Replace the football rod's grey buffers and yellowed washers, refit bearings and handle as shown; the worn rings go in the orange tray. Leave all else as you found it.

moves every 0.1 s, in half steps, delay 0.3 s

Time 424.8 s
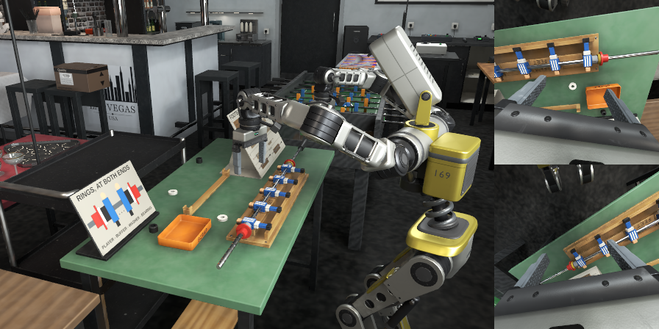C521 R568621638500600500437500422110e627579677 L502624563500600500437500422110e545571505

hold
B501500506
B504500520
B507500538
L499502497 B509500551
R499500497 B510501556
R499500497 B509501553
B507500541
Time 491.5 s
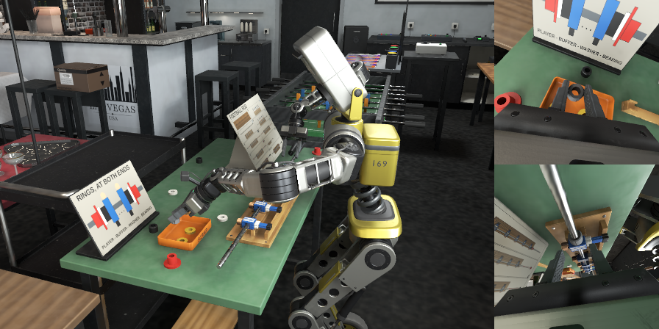C521 R543661676479577439595500468047e614579712 L439663549425565512516500599029e518603486

R495526487 L500534500
R496512489 L500520500
hold
R500500500
R500500500500502500460
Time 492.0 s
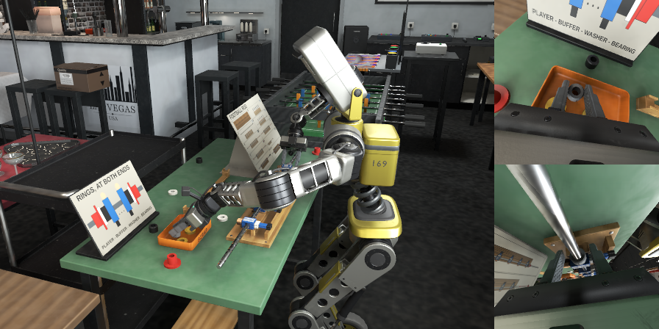C521 R543670675479577439595500468047e610583715 L439674549424564512516500599029e516608487

R500500500498500499460
R500500500500500500470
hold
R500500500500500500500
R500500500
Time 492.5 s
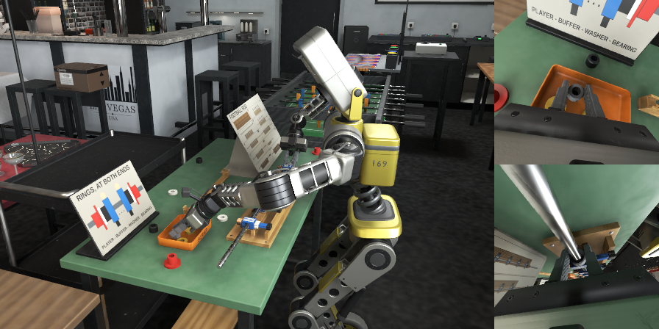C521 R543670675479577439595500467028e610583715 L439674549424564512516500599029e516608487

hold
hold
L500500500500500500511
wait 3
R503500508 L500490500
R512500535 L498460499
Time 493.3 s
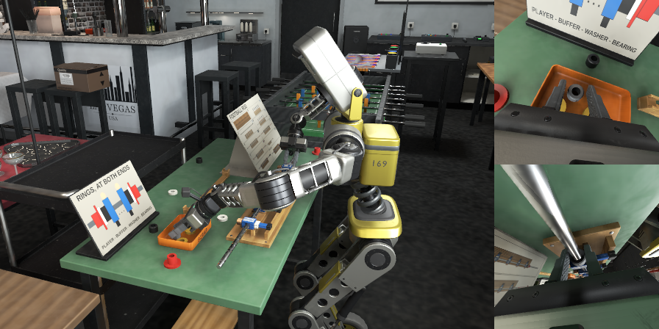C521 R543670674479577439595500467028e610583715 L439674549424564512516500599040e516608487

R522500564 L497430496500506500500
R529500586 L493424492500524500500
R532500594e519502494 L490432488500536500517
R533500596e517508497 L489450490500532500500
R533500596 L492468494500522500500
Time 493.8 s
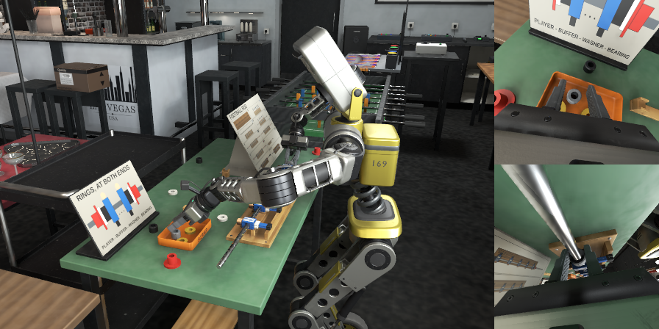C521 R546670684479577439595500467028e613582713 L439663549425565515520500598040e520603484

R534502597 L496486498
R533502596 L499498497500502500500
R533500596 L500500500
R533500596
R533502596
